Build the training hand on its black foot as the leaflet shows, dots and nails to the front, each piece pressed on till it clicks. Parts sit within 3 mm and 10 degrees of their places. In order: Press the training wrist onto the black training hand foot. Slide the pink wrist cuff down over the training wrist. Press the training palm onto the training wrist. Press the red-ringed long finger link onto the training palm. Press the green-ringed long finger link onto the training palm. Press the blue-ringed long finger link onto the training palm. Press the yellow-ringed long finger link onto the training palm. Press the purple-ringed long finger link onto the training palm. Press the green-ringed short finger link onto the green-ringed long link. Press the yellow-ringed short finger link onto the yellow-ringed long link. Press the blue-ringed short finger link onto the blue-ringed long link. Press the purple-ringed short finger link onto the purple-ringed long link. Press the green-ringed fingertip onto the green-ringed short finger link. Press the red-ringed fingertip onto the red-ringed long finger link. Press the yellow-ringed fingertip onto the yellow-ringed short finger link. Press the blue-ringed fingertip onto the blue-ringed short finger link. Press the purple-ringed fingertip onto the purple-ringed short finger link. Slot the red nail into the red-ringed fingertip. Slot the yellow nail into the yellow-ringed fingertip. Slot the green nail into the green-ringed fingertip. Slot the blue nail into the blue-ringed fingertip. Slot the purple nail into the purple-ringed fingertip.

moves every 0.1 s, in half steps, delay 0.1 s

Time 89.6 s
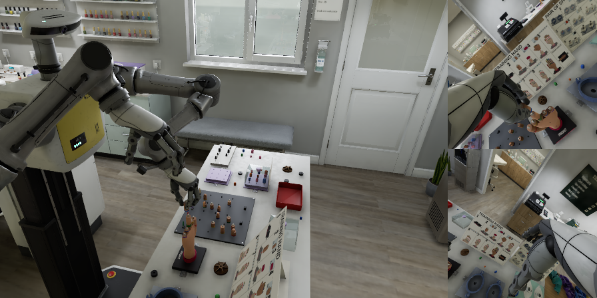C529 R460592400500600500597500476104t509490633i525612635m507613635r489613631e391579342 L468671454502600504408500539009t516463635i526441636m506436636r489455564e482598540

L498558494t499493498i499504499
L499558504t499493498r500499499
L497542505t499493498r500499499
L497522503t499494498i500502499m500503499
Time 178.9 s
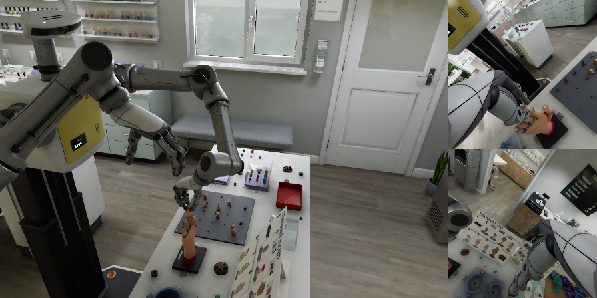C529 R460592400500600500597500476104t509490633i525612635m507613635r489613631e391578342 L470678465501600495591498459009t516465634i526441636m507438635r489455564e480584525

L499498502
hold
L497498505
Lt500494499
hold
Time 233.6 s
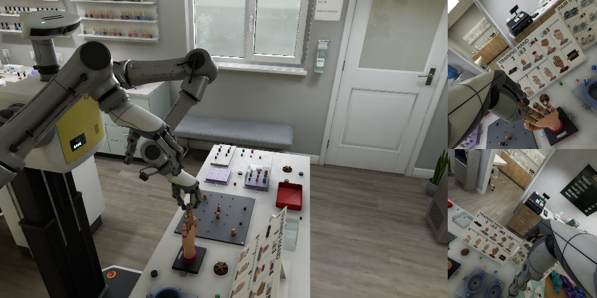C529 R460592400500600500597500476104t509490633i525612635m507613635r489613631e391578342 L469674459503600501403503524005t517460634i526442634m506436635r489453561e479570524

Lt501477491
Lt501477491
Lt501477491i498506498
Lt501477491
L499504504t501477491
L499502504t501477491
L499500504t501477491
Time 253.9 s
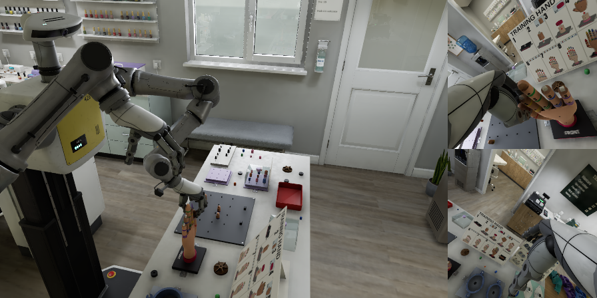C529 R460592400500600500597500476104t509490633i525612635m507613635r489613631e391579342 L473692471501600505400501492012t516467634i526440635m506436635r489454562e482596534

Lt497493498
Lt498494499i499502500m500503499
Lt498496499r500500501
Lt498496499r500501501
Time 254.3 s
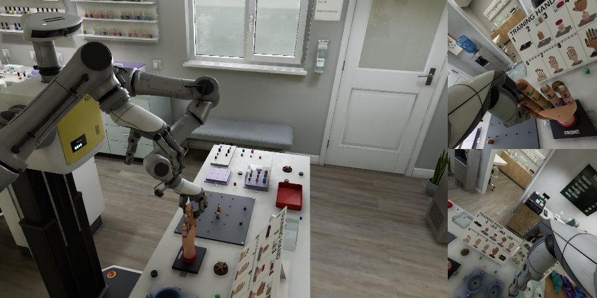C529 R460592400500600500597500476104t509490633i525612635m507613635r489613631e391579342 L473692471501600505400501492013t516467634i526439636m506436635r489454562e482596534

Lt498492498i499503499m500504499r500501502
Lt499486496i499506498m500507497r500500501
L499500502t500482494i499508497m500508496r500499499
L499504502t499482494m500509496r500499498
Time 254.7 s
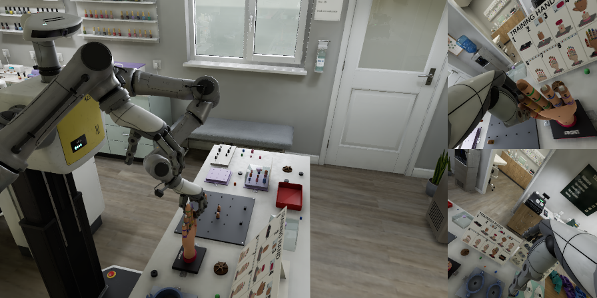C529 R460592400500600500597500476104t509490633i525612635m507613635r489613631e391579342 L473692471501600504400501492011t516466634i526440635m507436635r489454563e482596534

L499508502t499482495i498508497m499510496r500499497
L499512502t499482494i498509497
L499516502t500479493i497510496m499512495
L497516503t500476492i497510496
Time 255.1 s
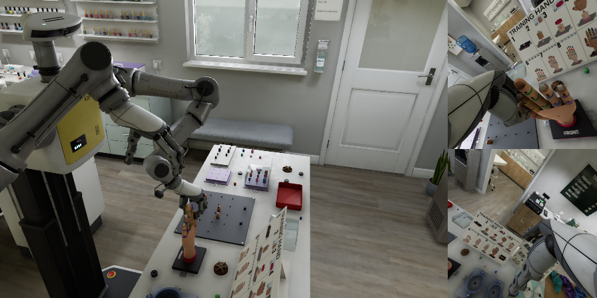C529 R460592400500600500597500476104t509490633i525612635m507613635r489613631e391579342 L473693470501600504400501492010t516465634i526442635m506436635r489453561e482598533

L497514505t500476491m500514494
Lt500476491i498509496
Lt500476491
Lt500476491
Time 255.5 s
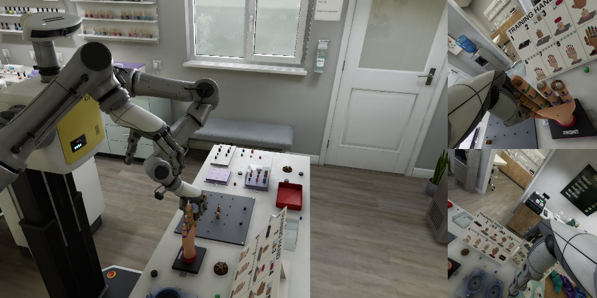C529 R460592400500600500597500476104t509490633i525612635m507613635r489613631e391579342 L473694470501600504400501492009t516465634i525442635m506436635r489453560e482599533

Lt500476491
Lt499476491
L499504502t499476491
L499502502t499476491
L499498502500502500500t499476491
Lt499476491
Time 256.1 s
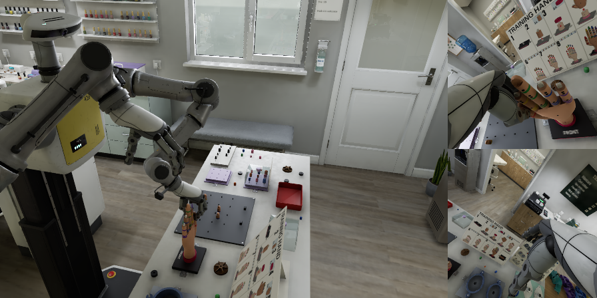C529 R460592400500600500597500476104t509490633i525612635m507613635r489613631e391579342 L473694470501600504400501492009t516465634i525442635m507436635r489453560e482599533

Lt499476491i498509497m499514493
Lt499476491
Lt499476491
Lt499476491
L499500504t499485495i499505498m500509496
Lt500498500i500501500m500502500
L499502504t500501500i500499500m500499500
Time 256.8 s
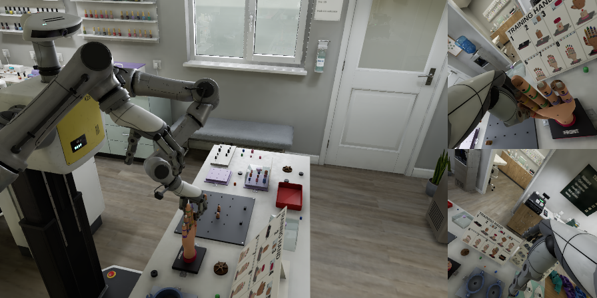C529 R460592400500600500597500476104t509490633i525612635m507613635r489613631e391579342 L473694470501600504400501493011t516466634i526441635m505436636r489453560e482599534

hold
Lt500500499i500499500m500499500
Li500499500m500499500
Lt500503500i500496500m500496500
L499498502t499506500i500489499m501492499r500502504
L499494502t499507500i500486499m501494500r500503507e500490492
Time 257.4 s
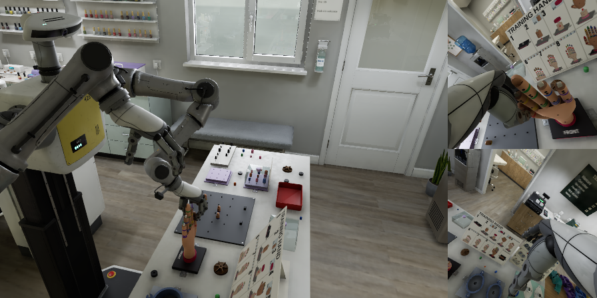C529 R460592400500600500597500476104t509490633i525612635m507613635r489613631e391579342 L473695471501600505400501493015t516468634i526439635m505434635r489453560e482599534

L498490501t499503500i500491500m501497500r500503507e500486492
L498484507500498500500t500499501i500497501r500501506e501490502
L499476521500492500500t500497501i500501501r500500504e502488516
L502484545499482498500i500501500m500502500r500500503e504492532
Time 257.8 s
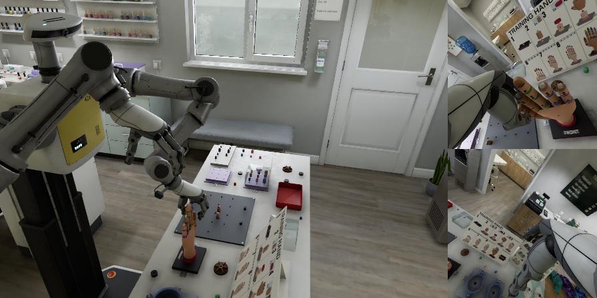C529 R460592400500600500597500476104t509490633i525612635m507613635r489613631e391579342 L473692471501600505400501492029t515472634i526427635m507428635r489457569e482596534

L505504573498470499500t500497500i500501500m500501500e503512551
L508526599498462499500t501490498i499505499m500504499r500500499e501528566
L509536610498458499500t500498500i500502500m500501500r500500501e499530573
L509536610498456499500e495530574
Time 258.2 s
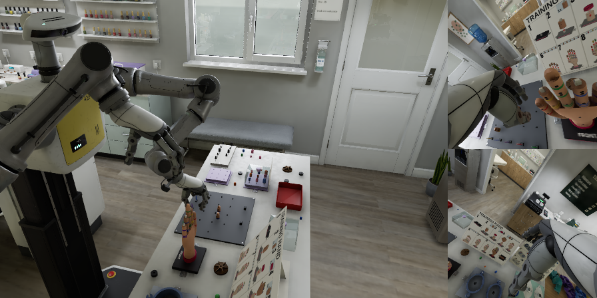C529 R460592400500600500597500476104t509490633i525612635m507613635r489613631e391579342 L474693484501600503403502474023t515468634i526429635m507430635r489457571e482598543

L508534608500456500500r500500501e488542588
L508534608500456500500e479554601
L507536610499456498500e476544595
L507538612498458499500e475524585
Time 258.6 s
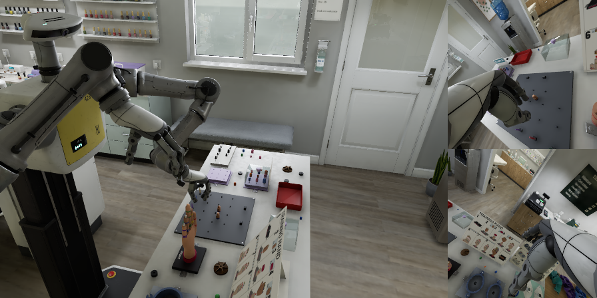C529 R460592400500600500597500476104t509490633i525612635m507613635r489613631e391579342 L476702509500600502419501442022t515468635i526430635m507430635r489457572e479609567

L509536611498458499500e471520584
L508534608498458501500e457534596
L508534608500456500500e446546601
L508536599500460500500e443546590
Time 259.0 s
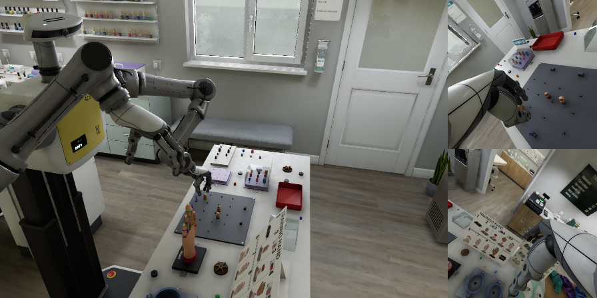C529 R460592400500600500597500476104t509490633i525612635m507613635r489613631e391579342 L478709531500600500440500420022t515468635i526430635m507430635r489457571e470615587

L504540578499470498500e452542562
L503536551499480498500e468530535
L500524523e485520512
L499510504
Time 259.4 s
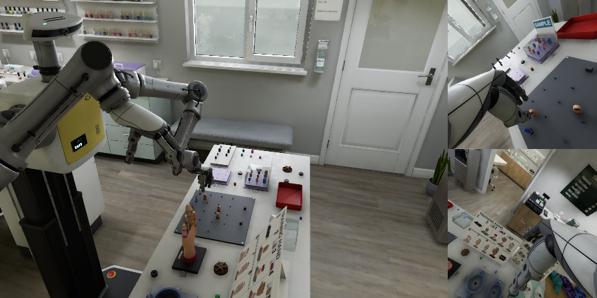C529 R460592401500600500597500476104t509490633i525612635m507613635r489613631e391579342 L480717546500600500457500410022t515468635i526430635m507430635r489457571e463621596

hold
L498500501
hold
hold
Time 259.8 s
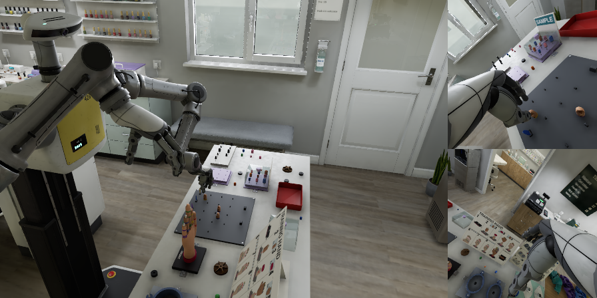C529 R460592400500600500597500476104t509490633i525612635m507613635r489613631e391579342 L480718546500600500457500410022t515468635i526430635m507430635r489457571e463622596

hold
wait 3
L498500499
L496506499
L496518499
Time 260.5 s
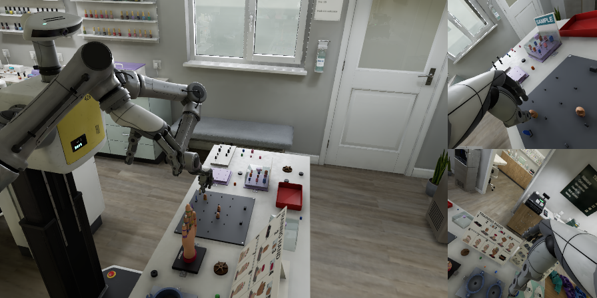C529 R460592401500600500597500476104t509490633i525612635m507613635r489613631e391579342 L480718546500600500457500410022t515468635i526430635m507430635r489457571e463622596

L496530499
L496538499e486540495
L496542499e477550500
L498536501e478546502
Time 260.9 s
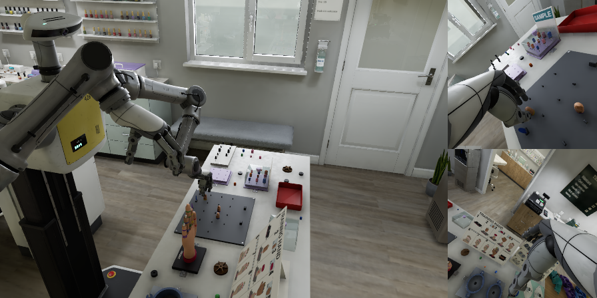C529 R460592400500600500597500476104t509490633i525612635m507613635r489613631e391579342 L479724545500600500457500410022t515468635i526430635m507430635r489457571e461627595

L498526501e484532500
L498512501e486522502
L499506502e486516504
Le492510502
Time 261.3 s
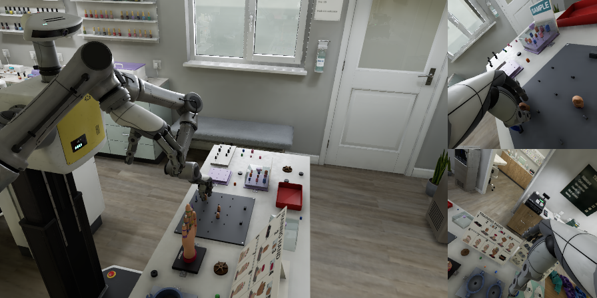C529 R460592401500600500597500476104t509490633i525612635m507613635r489613631e391579342 L479730545500600500457500410022t515468635i526430635m507430635r489457571e457635596

L498500501
hold
Lt501497500i500501500m500501500
Lt501494500i500505500m500504500
Lt501494500
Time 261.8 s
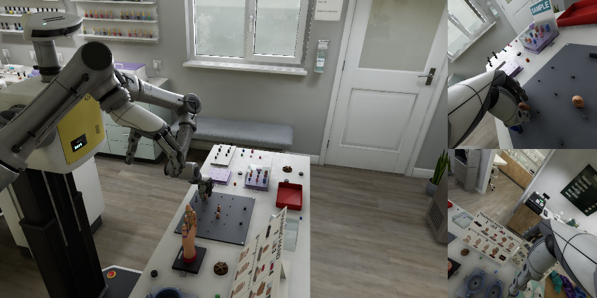C529 R460592401500600500597500476104t509490633i525612635m507613635r489613631e391579342 L479730545500600500457500410020t516467635i526431635m507431635r489457571e456636596

Lt501494500i500505500m500505500
Lt501495500i500505500m500505500
L498498501500498500500t500499500i500505500m501500500
Li500505500m500499500
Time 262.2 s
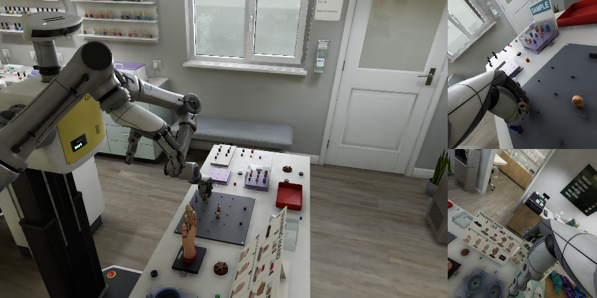C529 R460592401500600500597500476104t509490633i525612635m507613635r489613631e391579342 L479730545500600500457500410010t516462635i526437636m507435636r489457571e456636596

Lt501496499i500501500m500502499
Lt501491498i499501499m500505499r500500499
Lt501492498m500504499r500500497
Li499502499
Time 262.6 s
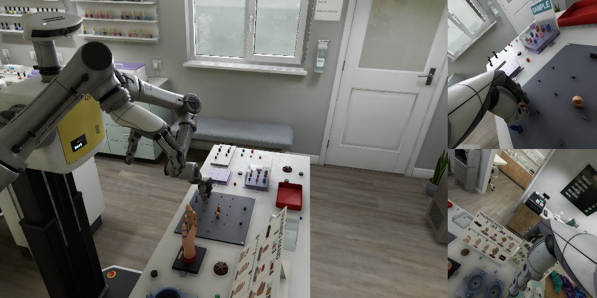C529 R460592401500600500597500476104t509490633i525612635m507613635r489613631e391579342 L479730545500600500458500409009t517461635i526438636m507435636r489457571e456636596

L498498501i499503499m500504498r500500497
L498494501r500500497
L498488501
L499482502i500503499r500499498
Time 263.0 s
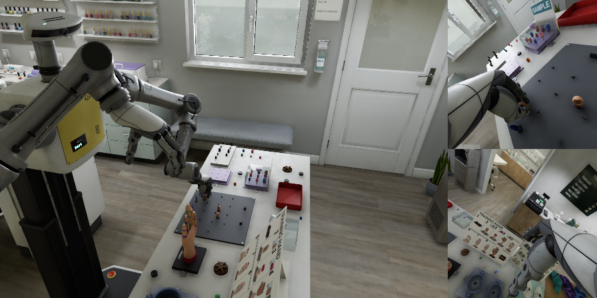C529 R460592401500600500597500476104t509490633i525612635m507613635r489613631e391579342 L479730545500600500458500409008t517461635i525438635m507434636r489457567e456635596

L499474502
L499468502
L498472501
L498482501
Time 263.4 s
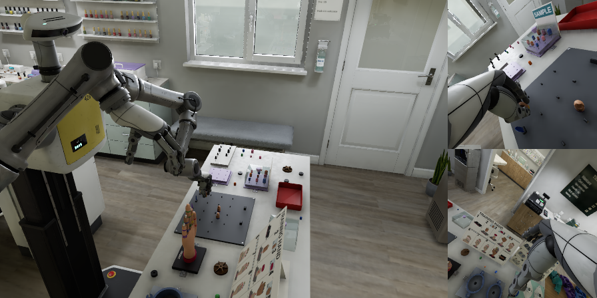C529 R460592401500600500597500476104t509490633i525612635m507613635r489613631e391579342 L479724545500600500458500409008t517461635i526438635m507434636r489456565e457632598

L498490501
hold
hold
hold
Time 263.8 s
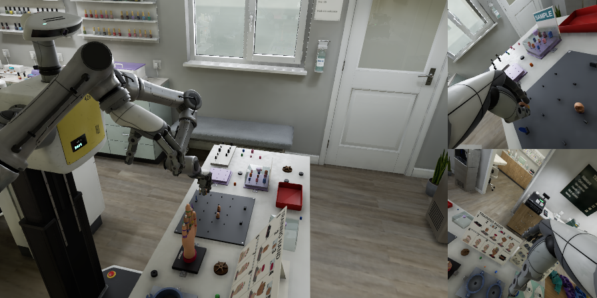C529 R460592401500600500597500476104t509490633i525612635m507613635r489613631e391579342 L479722545500600500458500409008t517461635i526438635m507434636r489456565e457632598

L498496494500504500500
L496488485500508500500
L494468460500518500500e521490478
L491448434500528500500e531484467
L490434416502536499500e538484455
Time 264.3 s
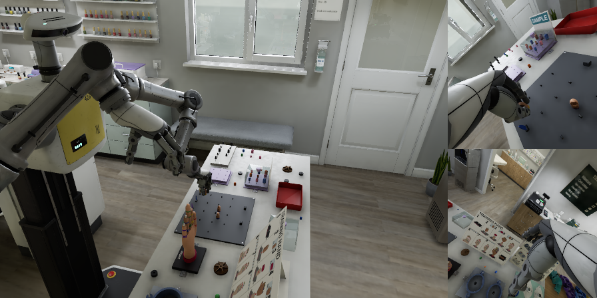C529 R460592401500600500597500476104t509490633i525612635m507613635r489613631e391579342 L478720541500600500452500412008t517461635i526438635m507434636r489456565e458631596

L488430408502540499500t501492498m499505498r500499498e539482446
L487430406502542499500t501492497e540480442
L487428406500542500500t501491497r500499498e540476440
L488428408501542502500t501492497i499503499m500506498r500499498e539472438
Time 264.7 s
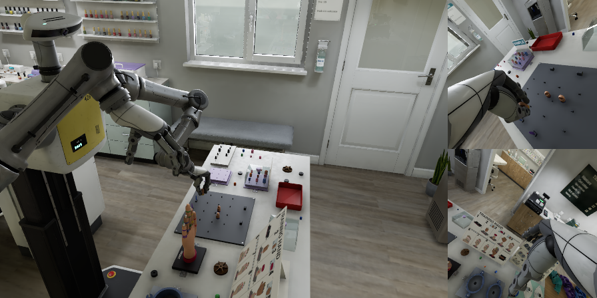C529 R460592400500600500597500476104t509490633i525612635m507613635r489613631e391579342 L476704521501600501427502431008t517460635i526438635m507435636r489455564e468626583

L488428408502542501500t500492498e538468434
L488428408502542499500t500492498e535466431
L486428409500542500500e533458431
L486430409501540502500e531454432
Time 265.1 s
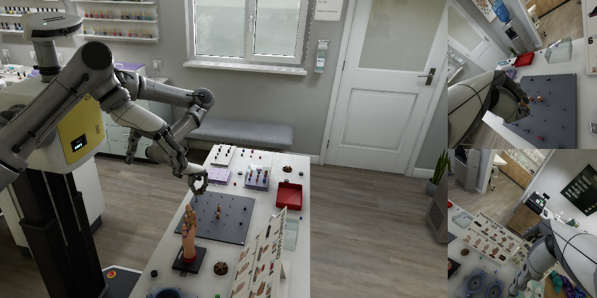C529 R460592400500600500597500476104t509490633i525612635m507613635r489613631e391579342 L474689501501600503410502456008t517461635i526439635m507435636r489454562e476619569

L488432410501540502500e525456431
L488438408501540502500e526438427
L488448408501540502500t500492498e524422421
L486464402500540500500t500492498e516442419
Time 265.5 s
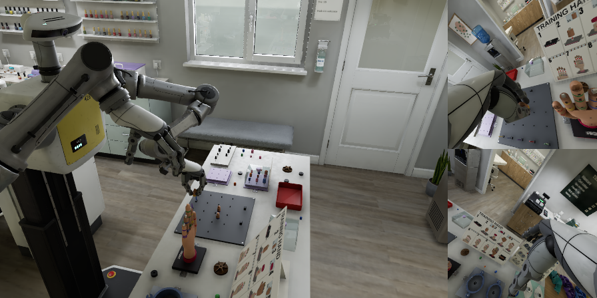C529 R460592400500600500597500476104t509490633i525612635m507613635r489613631e391579342 L472678484501600503402502480008t517461635i526439635m507435636r489454562e480611558

L487480404500536500500t500492497e508468428
L490490432501526502500t500492497e502488452
L496496468499514502500t500492497e499498480
L498498492t500492498e499502498
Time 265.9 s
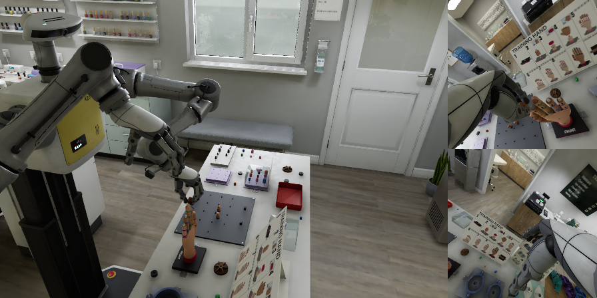C529 R460592400500600500597500476104t509490633i525612635m507613635r489613631e391579342 L470673465501600505400501506008t517461634i526439635m507435636r489454562e482602542

Lt500492498
Lt500492498
Lt500492498
Lt500492498
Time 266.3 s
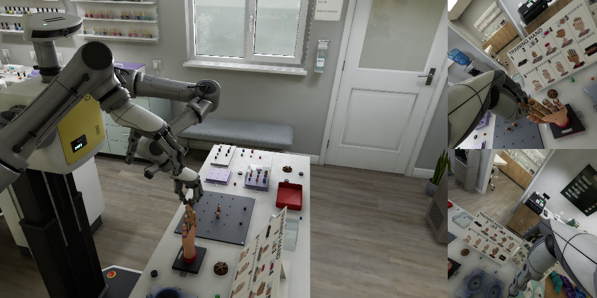C529 R460592401500600500597500476104t509490633i525612635m507613635r489613631e391579342 L470673465501600504400501507008t517461635i526439635m507435636r489454562e482603542

Lt500492498
Lt500492497
Lt500492497
Lt500492497
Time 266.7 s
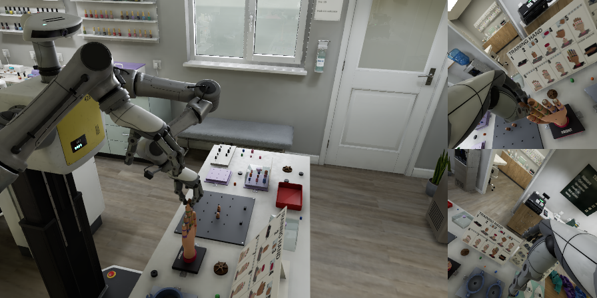C529 R460592400500600500597500476104t509490633i525612635m507613635r489613631e391579342 L470673464501600504400501507008t517461635i526439635m507435636r489454562e482603542

Lt500492498
Lt499492498
L499498502499500498500t499492498
L499500502t499492498
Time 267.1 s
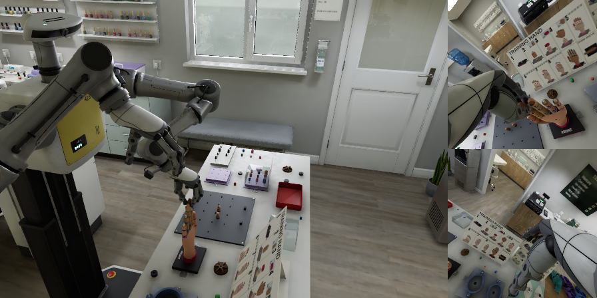C529 R460592400500600500597500476104t509490633i525612635m507613635r489613631e391579342 L470673464501600504400501507008t517461635i526439635m507435636r489454562e482603542

L499502502499498498500t499492498
L501508502501498496500t499492498
L501512502501498496500t499492497
L499512502t499492497m500506497
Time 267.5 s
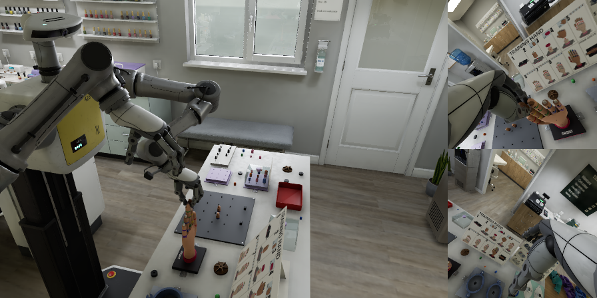C529 R460592400500600500597500476104t509490633i525612635m507613635r489613631e391579342 L470673464503600504400503506008t517461635i526439635m507435636r489454562e482604541

Lt499492497
L499502504t499492498
Lt499492498
Lt499492498i500502500
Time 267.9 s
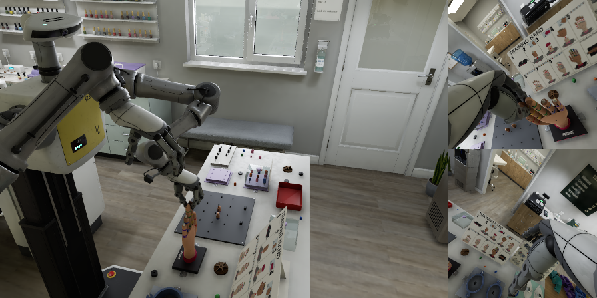C529 R460592400500600500597500476104t509490633i525612635m507613635r489613631e391579342 L470675464504600504400504506008t517461635i526439635m507435635r489454562e482605541

Lt499492498
Lt499489497i499503499m499506498
Lt500481494i498507498m499510496
L499500502t501474490i498510496m499514494
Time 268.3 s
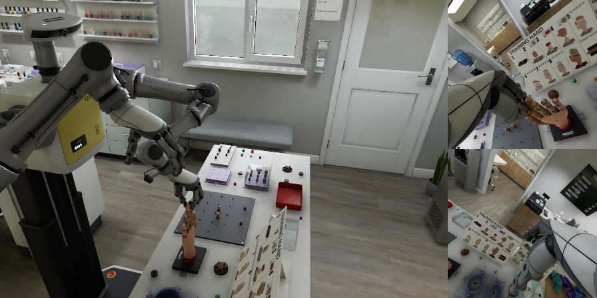C529 R460592400500600500597500476104t509490633i525612635m507613635r489613631e391579342 L470675464504600504400504506008t517461635i526439635m507435635r489454562e482605541

L499502502t501474489r500500499
L499506502t501475490i498511496m499515493
L499512502t501476490i498510496
L499516502t500477490m500516492r500500499
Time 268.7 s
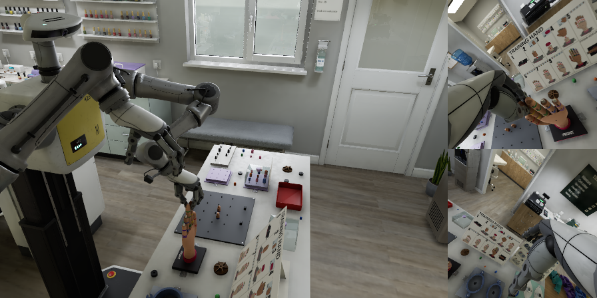C529 R460592400500600500597500476104t509490633i525612635m507613635r489613631e391579342 L470676464504600504400504506004t517458634i526441635m506435636r489454561e482605541

L497518503t500477490i498508496
L497518503t500477491
L499516502t500477490i497507497
Lt500477490
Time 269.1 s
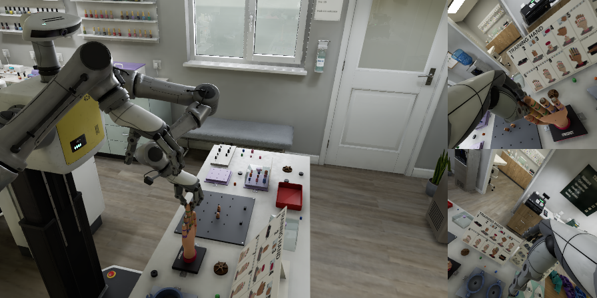C529 R460592400500600500597500476104t509490633i525612635m507613635r489613631e391579342 L470678464504600504400504505004t517459634i526442634m507435635r489454560e481607541

Lt500476491
Lt500476491
Lt500476490
L499504502t500476490
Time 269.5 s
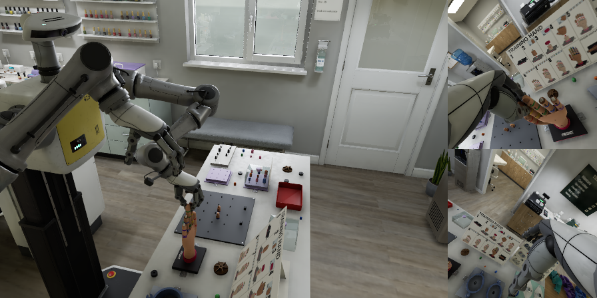C529 R460592400500600500597500476104t509490633i525612635m507613635r489613631e391579342 L470678464504600504400504505004t517459634i525442634m507435635r489454560e481607541

L499502502t500476490i499507498
L499500502t500476490
L499498502t500476490
Lt499476490
Lt499476490
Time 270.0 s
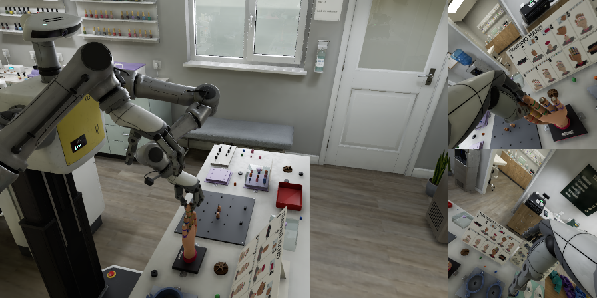C529 R460592400500600500597500476104t509490633i525612635m507613635r489613631e391579342 L470677464504600504400503505004t517459634i526442635m507435635r489454560e481607541

Lt499476490
Lt499476490
L499500502t499481493i498505498m499512495
Lt500494498i499502499m500504498
L499502502t500501500i500499500m501500500
L499504502m500499500
Li500499500m500499500
Lt500500499i500499500
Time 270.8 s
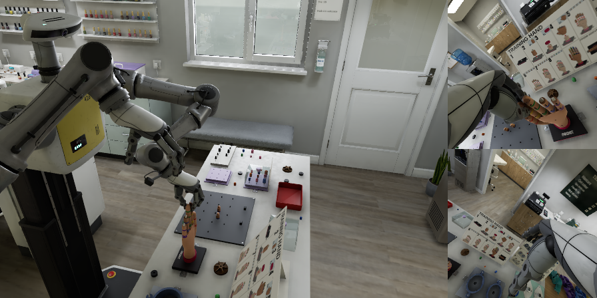C529 R460592400500600500597500476104t509490633i525612635m507613635r489613631e391579342 L470678464504600504400504505009t516462635i526440635m507433635r489454560e481607541

L497500503t500502500i500497500m500497500
L497498503t499507499i500491500m500493499r500501503
L499496502t499508500i500489500m500493500r500501506
L499490502t499506500i500491500m500497500r500501506e501488498
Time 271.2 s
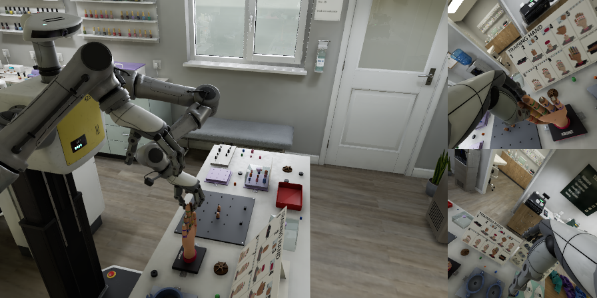C529 R460592400500600500597500476104t509490633i525612635m507613635r489613631e391579342 L470678464504600504400503506018t516466634i526435635m507429635r489455562e481607541

L499484502t500502500i500497500m500501500r500501506
L499464504m500503500r500501505
L501454510t500499500m500503500r500501504
L512478530
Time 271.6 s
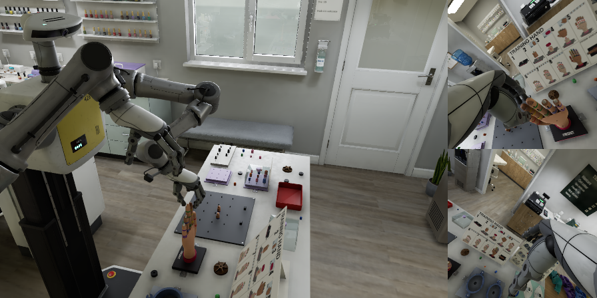C529 R460592400500600500597500476104t509490633i525612635m507613635r489613631e391579342 L470673465504600504400504506024t515469634i526429635m507429635r489456570e482604541

L524520552498502501500e500500560
L534556572i500501501e495518582
L538574581499502502500e489528592
L539582585499504502500e484530593
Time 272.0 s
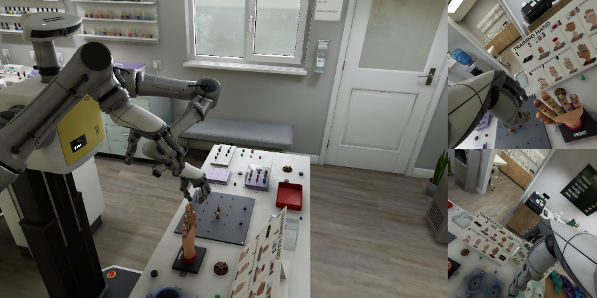C529 R460592400500600500597500476104t509490633i525612635m507613635r489613631e391579342 L477681477503600503400503507022t515469634i526430636m507430635r489456571e481605557

L541584582e479532591
L539584583496502501500e476526587
L539584583496502501500
L539582585496502501500
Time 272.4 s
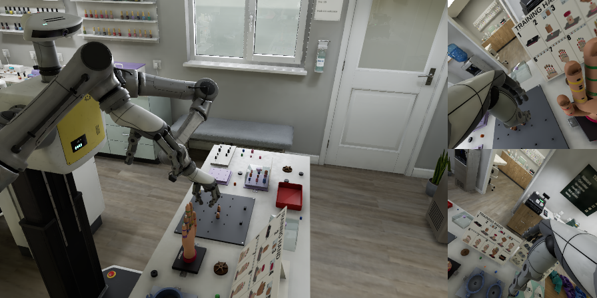C529 R460592400500600500597500476104t509490633i525612635m507613635r489613631e391579342 L485698494502600502400501509022t515469634i526430636m507430635r489456571e476611574

L541582584498502501500
L538578581498502501500e472518557
L533570570496502501500
L523546548
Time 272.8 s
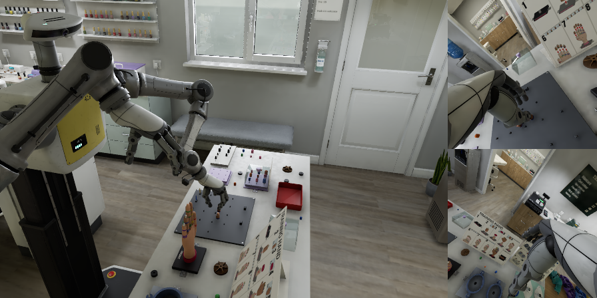C529 R460592401500600500597500476104t509490633i525612635m507613635r489613631e391579342 L493715510500600501401500511022t515469634i526430636m507430635r489456571e470616587

L511524526498502501500
L504506507
L501502502
hold
